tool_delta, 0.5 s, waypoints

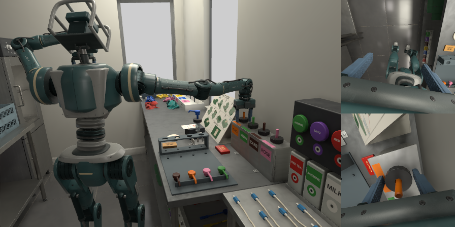R 401 413 1218, -1 100 0, 99 1 13, 64. L -513 108 1335, 0 100 0, 100 0 -8, 110. Base. Camera 595, -1 28 96, 100 5 0

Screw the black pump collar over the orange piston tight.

R500500500500500473500
